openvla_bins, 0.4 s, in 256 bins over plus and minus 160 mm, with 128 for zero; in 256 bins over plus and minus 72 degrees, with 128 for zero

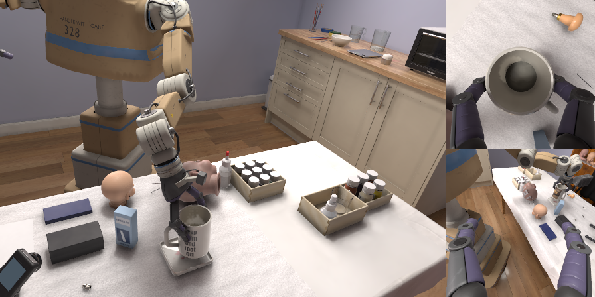R -633 -241 907, 86 43 28, 5 46 -89, 126, tips 0 -74 146, 0 74 147. L -68 184 794, 34 89 31, -38 43 -81, 72, tips 0 44 146, 0 -44 147. Camera 676, 11 -85 -51

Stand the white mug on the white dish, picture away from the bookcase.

127 128 128 128 128 128 255 128 128 128 128 128 128 113 129 128 129 118 123 116 128 128 128 128 128 128
